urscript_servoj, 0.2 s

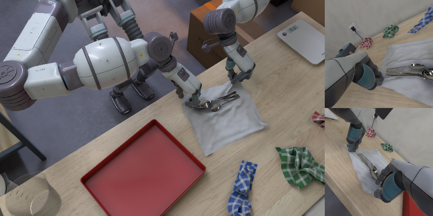R joints 130 50 -90 129 61 -74 65, 658 -75 896, 0 0 -100, 95 31 0, 18, tips 21 39 153, 31 78 156, 6 77 155. L joints 127 46 -87 124 55 -99 99, 700 135 892, 1 -1 -100, -91 -42 0, 0, tips 19 -51 153, 31 -58 153, 7 -63 155. Torso joints 280. Base. Camera 1067 -472 1790, -41 29 -87, 58 81 0
servoj([2.2706, 0.8754, -1.5729, 2.2476, 1.0566, -1.2830, 1.1429]) # right
rq_move(216) # right
set_thumb([0.021, 0.039, 0.153]) # right
set_index([0.031, 0.078, 0.156]) # right
set_middle([0.006, 0.077, 0.155]) # right
servoj([2.2081, 0.8047, -1.5154, 2.1617, 0.9647, -1.7303, 1.7208]) # left
rq_move(255) # left
set_thumb([0.019, -0.051, 0.153]) # left
set_index([0.031, -0.058, 0.153]) # left
set_middle([0.007, -0.063, 0.155]) # left
set_torso([0.280])
set_base([0.000, 0.000, 0.0000])

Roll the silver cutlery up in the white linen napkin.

servoj([2.2782, 0.8986, -1.5788, 2.2349, 1.1096, -1.1945, 0.9933]) # right
rq_move(180) # right
set_thumb([0.021, 0.030, 0.153]) # right
set_index([0.030, 0.086, 0.155]) # right
set_middle([0.006, 0.085, 0.154]) # right
servoj([2.2102, 0.8049, -1.5141, 2.1622, 0.9663, -1.7321, 1.7203]) # left
set_thumb([0.025, -0.084, 0.138]) # left
set_index([0.028, -0.038, 0.144]) # left
set_middle([0.007, -0.051, 0.149]) # left
set_torso([0.279])
set_base([0.000, 0.000, 0.0002])
